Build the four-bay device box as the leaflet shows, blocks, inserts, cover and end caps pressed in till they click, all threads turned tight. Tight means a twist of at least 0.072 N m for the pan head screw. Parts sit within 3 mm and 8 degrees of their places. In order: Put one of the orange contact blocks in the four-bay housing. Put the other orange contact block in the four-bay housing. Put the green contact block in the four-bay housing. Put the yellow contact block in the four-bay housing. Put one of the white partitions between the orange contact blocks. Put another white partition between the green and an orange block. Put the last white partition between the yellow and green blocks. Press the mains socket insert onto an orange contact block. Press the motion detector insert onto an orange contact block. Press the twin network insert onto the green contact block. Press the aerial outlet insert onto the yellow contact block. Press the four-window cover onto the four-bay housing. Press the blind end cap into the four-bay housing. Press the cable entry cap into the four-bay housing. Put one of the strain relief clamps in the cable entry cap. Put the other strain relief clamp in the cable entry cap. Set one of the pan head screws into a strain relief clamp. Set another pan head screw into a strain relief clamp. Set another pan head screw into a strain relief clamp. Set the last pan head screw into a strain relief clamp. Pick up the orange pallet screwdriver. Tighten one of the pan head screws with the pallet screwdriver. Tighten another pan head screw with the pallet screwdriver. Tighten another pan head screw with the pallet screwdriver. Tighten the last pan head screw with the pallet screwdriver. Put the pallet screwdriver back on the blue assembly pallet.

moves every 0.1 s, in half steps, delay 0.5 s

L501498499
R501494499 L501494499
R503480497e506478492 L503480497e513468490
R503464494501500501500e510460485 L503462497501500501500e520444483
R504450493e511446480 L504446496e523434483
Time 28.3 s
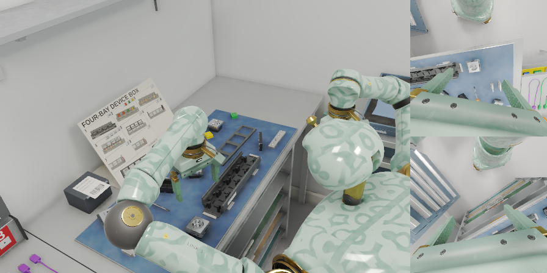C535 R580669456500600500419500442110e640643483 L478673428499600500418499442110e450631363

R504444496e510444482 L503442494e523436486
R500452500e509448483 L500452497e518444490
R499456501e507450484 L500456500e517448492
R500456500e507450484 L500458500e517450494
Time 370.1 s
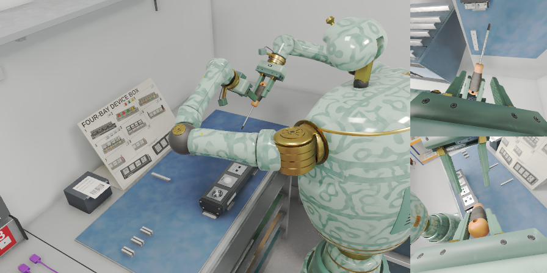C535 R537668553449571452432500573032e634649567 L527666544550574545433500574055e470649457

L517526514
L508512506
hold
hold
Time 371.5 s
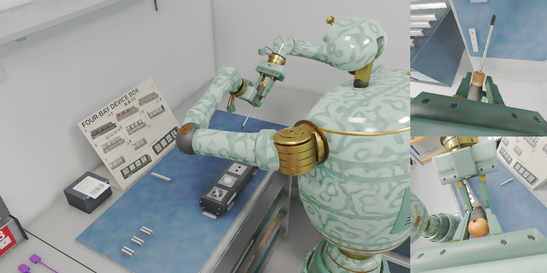C535 R537668553449571452432500573032e634649567 L534677550550574545433500574026e474654463

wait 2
R503498497501498501527
hold
R501498499500500500500
hold
R506490506
R518474516
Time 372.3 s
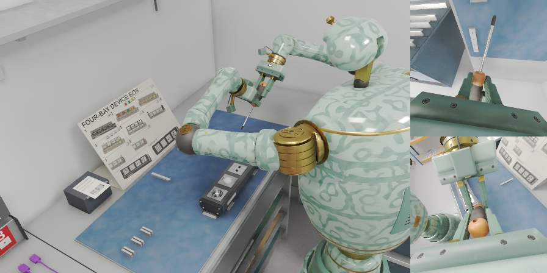C535 R537668553449571452432500573032e634649567 L534677550550574545433500574026e474654463

R531456529 L492500491497496500500
R538446536 L473500479490490499500
R539444537 L445502461480480497500
R537450531 L417506444470470496500
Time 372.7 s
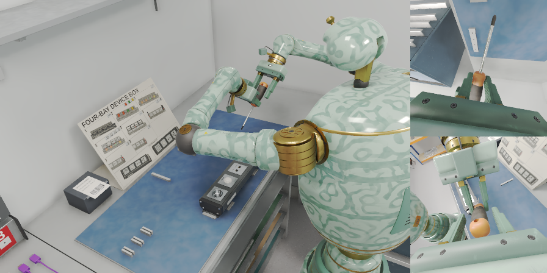C535 R537668553449571452432500573059e634649567 L534677550550574545433500574026e474654464

R525464523 L400510433465462493500
L393514429463458494500
R503496500 L392518427463456497500
L392522427463456497500
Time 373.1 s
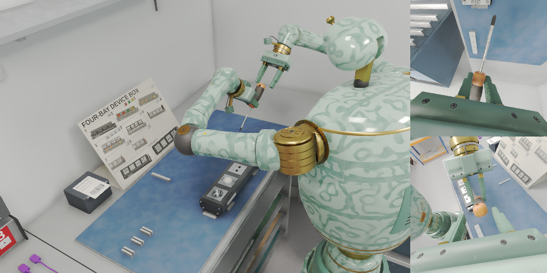C535 R544658559448571452432500573059e637645568 L530678548548576544429504571026e473653462

L393524429466456497500
L392526427469454500500
L393530429470452501500
L393534429469452503500
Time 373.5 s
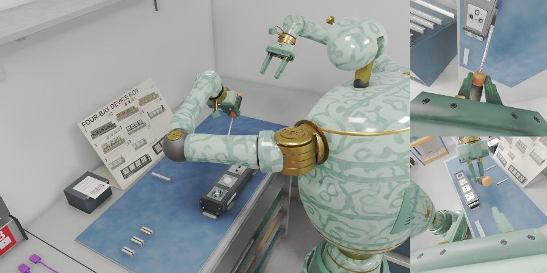C535 R548653563449571452432500573059e640640568 L509680534540584537413521545026e467648448

L393536429472452503500
L392536427473450504500
L392538427475450505500
L392540427476450507500
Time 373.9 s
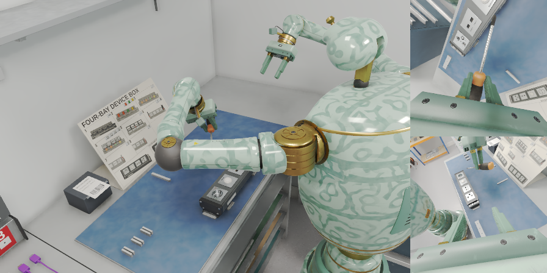C535 R548653563449571452432500573059e640640568 L486686519530591528405529508026e463644434

L393542429477450508500
L393542429477448511500
L393544429480448511500
L396542431483450514500
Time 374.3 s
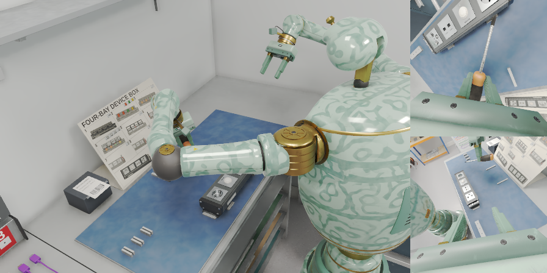C535 R548653563449571452432500573059e640640568 L464694505520596518408525469026e463643424

L413536440487458513500
L437526456490468510500e499498504
L463526474493482507500
L483536491
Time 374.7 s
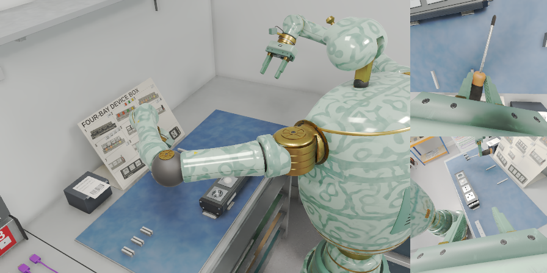C535 R548653563449571452432500573059e640640568 L441702490509599508425512435026e463644419

L496550499499498501500
L500552500
L501552499
L501552499
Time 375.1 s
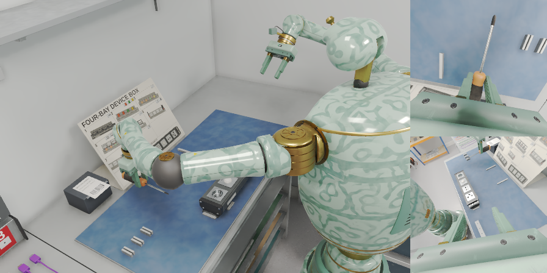C535 R548653563449571452432500573059e640640568 L425710479501600500446501416026e463645418

L500544500
L500528500
L501512499
L501504499
